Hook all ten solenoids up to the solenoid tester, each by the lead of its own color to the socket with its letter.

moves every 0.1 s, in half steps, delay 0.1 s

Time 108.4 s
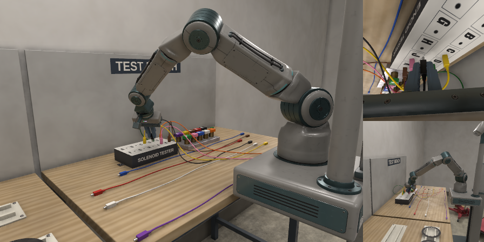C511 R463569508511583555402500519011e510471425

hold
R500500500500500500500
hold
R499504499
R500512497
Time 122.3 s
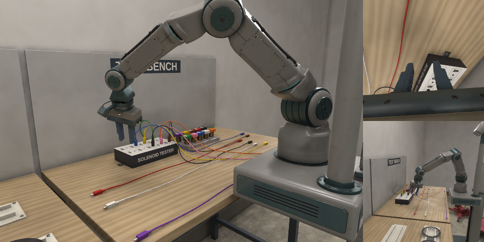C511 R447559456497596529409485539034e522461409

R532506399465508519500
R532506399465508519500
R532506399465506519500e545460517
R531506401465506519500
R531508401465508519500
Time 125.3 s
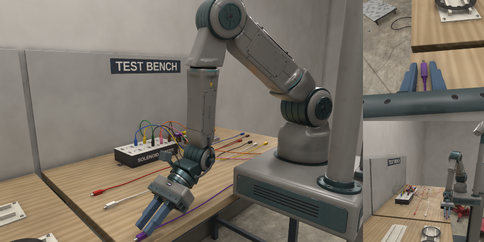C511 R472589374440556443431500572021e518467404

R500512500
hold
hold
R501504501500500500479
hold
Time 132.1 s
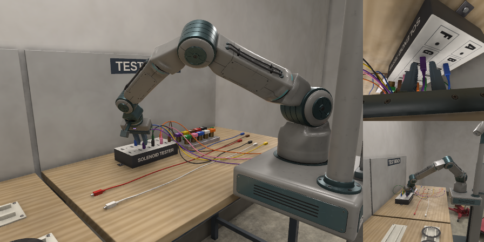C511 R454571496510584554402499520020e507479415

R493436459466510517500
R490436453465512519514
R488440449465512519500
R486454441465512519500
R479474431465510519500
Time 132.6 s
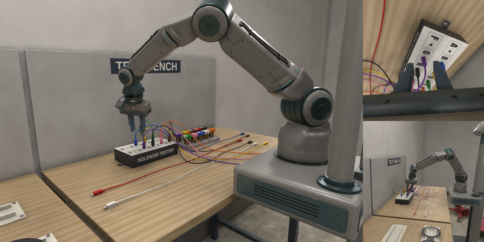C511 R451555485501596529405492530034e517462423

R476492425465510519500e518480515
R471504424465512519500
R473510425465512519500
R473516425465512519500
R473520425465510519500
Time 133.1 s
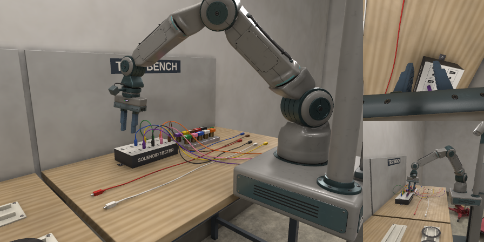C511 R445553467486599499410488543034e522457427

R471522427465510519500
R473522428463512520500
R474526429463512520500
R473528431465512519500
R473532431465510519500
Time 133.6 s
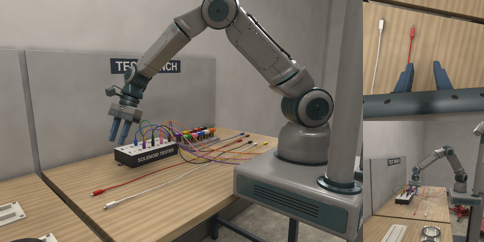C511 R438558448468591472418488555034e523456434

R474538432465510519500
R477544438466512520500e476528535
R481554451466512520500e468538541
R487566465465510519500e461552551
R493566484468510519500
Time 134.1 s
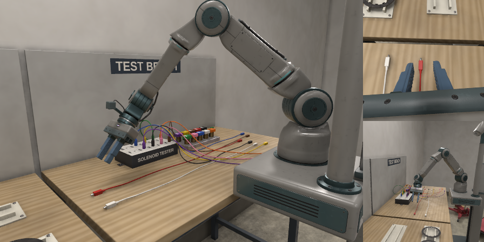C511 R432569432451572451425494566034e518461443

R499558496473508516500
R500538500483506511500
hold
R499504501
hold
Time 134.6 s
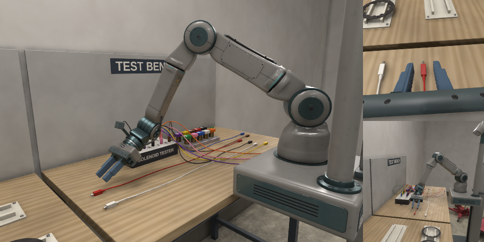C511 R431581430441556442430499571034e511473453

hold
hold
R497514492499500499487
R490528484
R489540483
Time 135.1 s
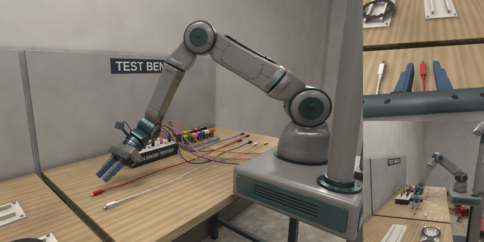C511 R431581429441556442430499571021e511473453

R490542487
R496536493
R497528497
R500514500
hold
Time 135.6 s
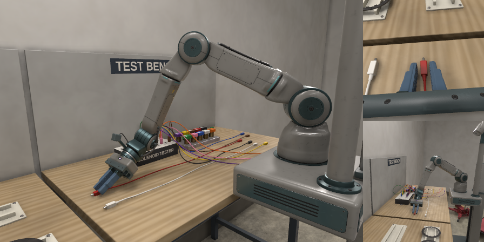C511 R429591427441556442430500571021e506481453

hold
R501504501500500500479
hold
hold
hold
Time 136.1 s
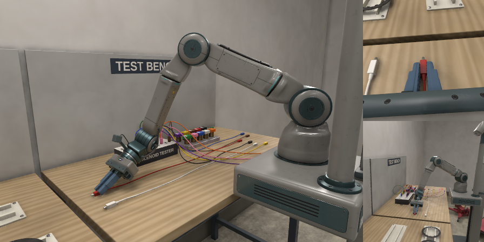C511 R429591426441555441429500571011e506481453

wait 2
R504484507508500497500
R509462514514498494500
R513440527523492489500e534434469
R516434541528490483500e537434460
R512438557532488481500
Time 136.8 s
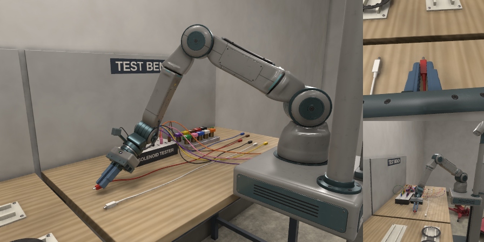C511 R430585429445563445428497569011e510474450

R509444565535490481500
R507452575535490481500
R506454576535490481500
R506460576534488480500
R505460578535488481500
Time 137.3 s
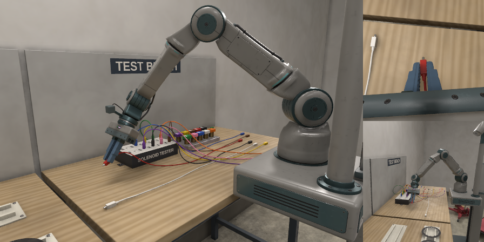C511 R433571446461584462421490560011e516463441

R505464578535488481500
R505464578535490481500
R505464581534490480500
R503464579532488481500
R505468581534488483500
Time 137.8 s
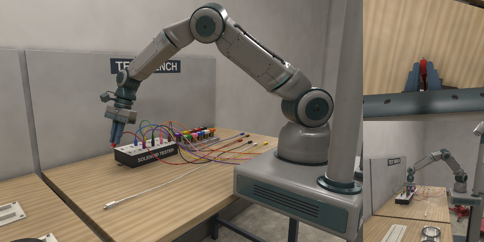C511 R434561466478597487413487548011e515465435

R503468582535490481500
R503470582535490481500
R503472582535488481500
R505476583534488483500
R505484583534490483500e473540499
